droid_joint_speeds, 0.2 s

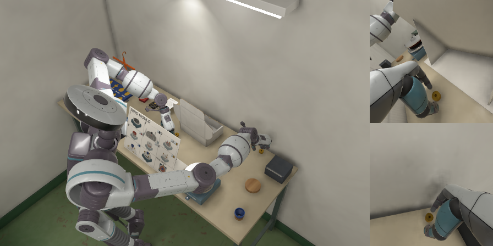R joints 85 -12 -82 39 41 -51 61, 871 314 852, -3 18 -98, 100 10 -1, 25, tips 21 26 153, 22 89 155, 8 54 93. L joints 98 106 -120 120 115 -37 -78, 315 477 844, 0 0 -100, -42 91 0, 25, tips 21 -26 153, 22 -89 155, 9 -54 93. Torso joints 517. Base. Camera 388 -939 2440, 2 69 -72, 100 -7 -4

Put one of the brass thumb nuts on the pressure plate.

[0.03, -0.06, -0.13, -0.16, 0.12, 0.12, -0.01, 0.79, 0.000, 0.000, 0.000, 0.000, 0.000, 0.000, 0.000, 0.000, 0.000, 0.00, 0.00, 0.00, 0.00, 0.01, 0.00, -0.01, 0.79, 0.000, 0.000, 0.000, 0.000, 0.000, 0.000, 0.000, 0.000, 0.000, -0.001, 0.000, 0.000, 0.00]
